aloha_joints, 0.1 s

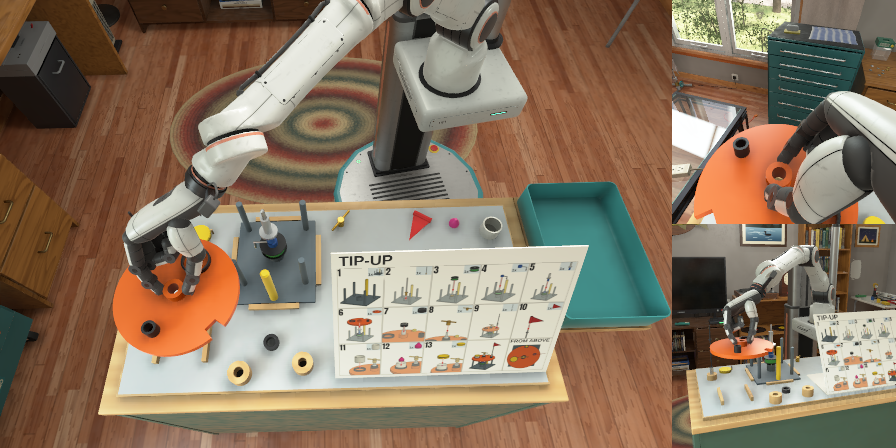R joints 54 45 58 -29 37 61, 603 -717 209, 50 -11 -86, -20 -98 0, 15, tips 21 42 176, 22 92 177, 9 64 89, -14 60 80, -31 59 72. Torso joints 526. Camera 920 -484 892, -48 9 -87, 20 98 -1
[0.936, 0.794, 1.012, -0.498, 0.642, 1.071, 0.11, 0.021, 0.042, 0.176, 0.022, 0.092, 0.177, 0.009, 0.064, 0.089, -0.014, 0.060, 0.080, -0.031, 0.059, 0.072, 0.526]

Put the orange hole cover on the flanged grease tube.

[0.904, 0.688, 1.093, -0.653, 0.736, 1.229, 0.00, 0.024, 0.063, 0.170, 0.025, 0.071, 0.171, 0.009, 0.064, 0.089, -0.014, 0.061, 0.079, -0.030, 0.059, 0.072, 0.526]
